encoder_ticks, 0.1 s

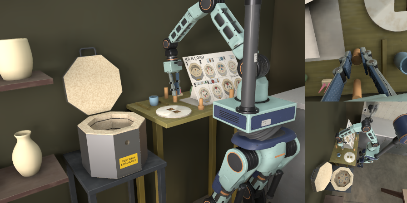R joints -19 32 -4 97 3 58 -3, 490 127 985, -13 -3 -99, -29 96 0, 23. Torso joints 396. Base. Camera -823 891 1370, 87 -40 -28, -43 -90 -5
1836,2415,1999,3151,2078,2712,2009,23,396,0,0,2048

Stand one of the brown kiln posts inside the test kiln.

1836,2411,1999,3150,2077,2717,2009,0,396,0,0,2048
